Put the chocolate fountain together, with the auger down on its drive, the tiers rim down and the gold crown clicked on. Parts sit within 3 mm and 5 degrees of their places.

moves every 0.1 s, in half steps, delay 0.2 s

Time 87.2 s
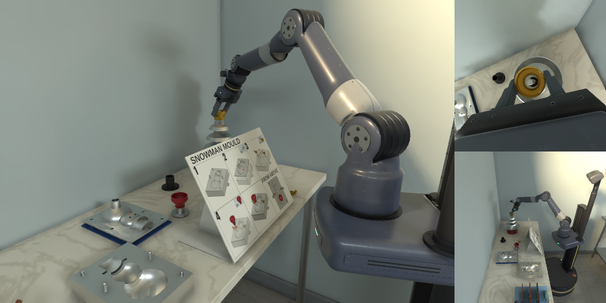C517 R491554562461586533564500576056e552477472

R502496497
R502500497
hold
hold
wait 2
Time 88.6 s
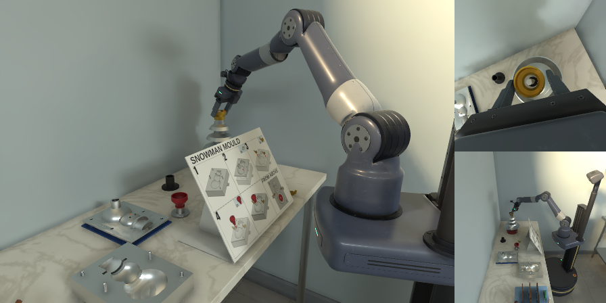C517 R491555562461586533565500576075e552477472

hold
R506490494
R512474488
R521454480
R529440475
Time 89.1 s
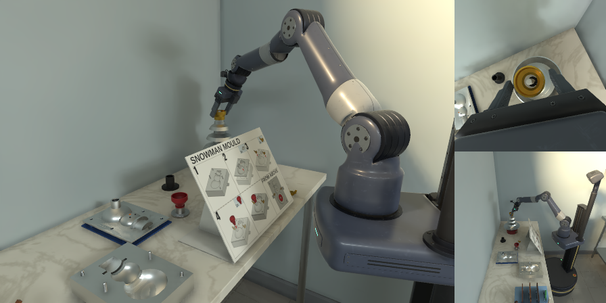C517 R492554561461586533564500576077e553476470

R533430473
R531432472
R527440474
R521454480
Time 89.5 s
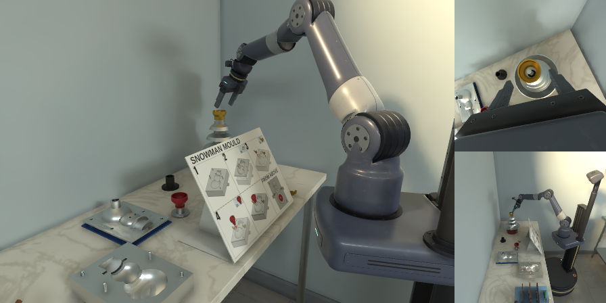C517 R498541556461586534565500576077e559468463

R514470488
hold
R501498498
hold
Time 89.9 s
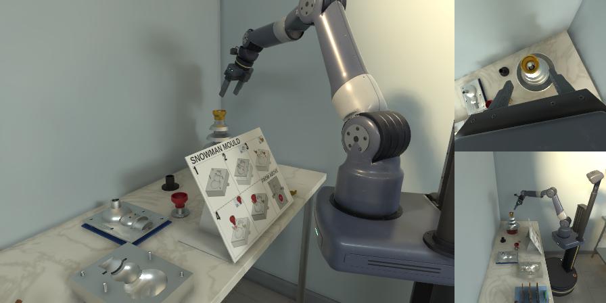C517 R502532553461586534565500576077e561464459

hold
hold
hold
R500498500
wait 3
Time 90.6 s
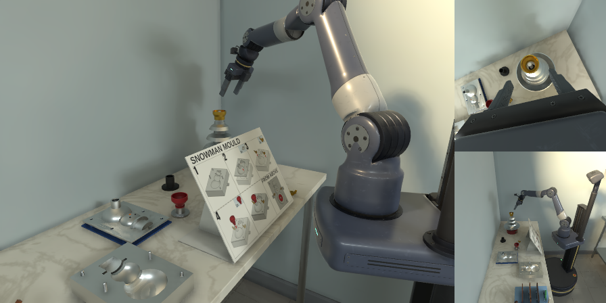C517 R501532553461586533565500576077e561465459

hold
R501498498
hold
hold
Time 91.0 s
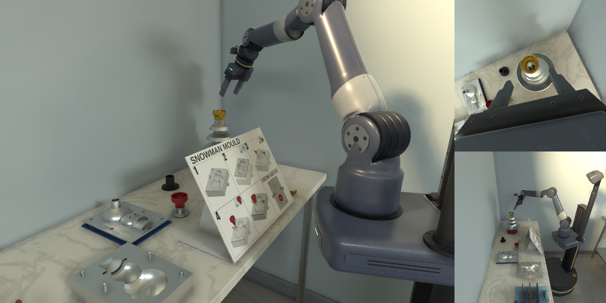C517 R501532553461586533565500576077e561465459

R501498498
hold
hold
hold
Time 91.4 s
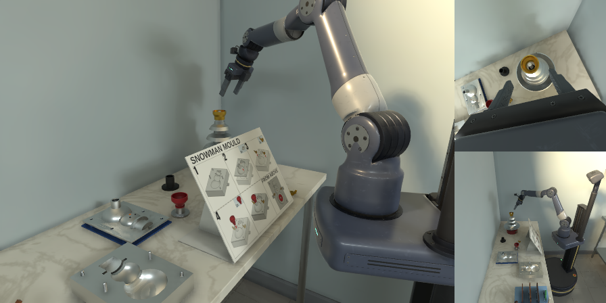C517 R501532553461586533565500576077e561465459

done
